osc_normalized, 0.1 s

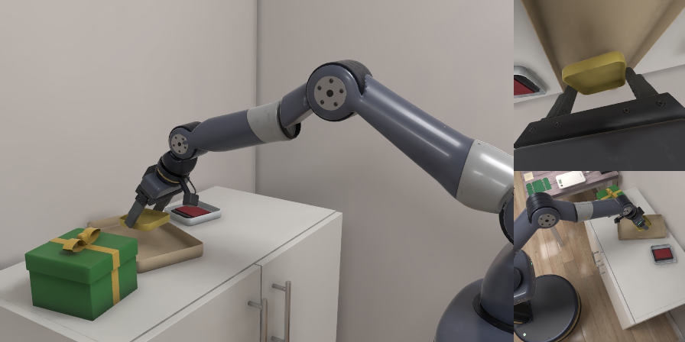R 832 53 71, 58 4 -82, -7 100 0, 84. Camera -10 902 494, 52 -81 -26, -84 -55 1

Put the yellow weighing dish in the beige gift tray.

[0.001, 0.007, -0.005, 0.000, 0.000, 0.000, -0.43]
